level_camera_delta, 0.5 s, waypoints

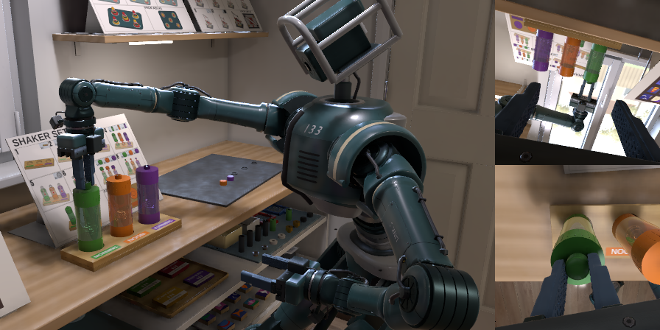R -374 367 1100, 0 100 0, 34 0 94, 24. L 28 507 953, -86 -1 51, -51 1 -86, 78. Base. Camera 558, 0 28 96, 100 -1 0

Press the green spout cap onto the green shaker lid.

R500485500500500500476 L500500500 B500500500
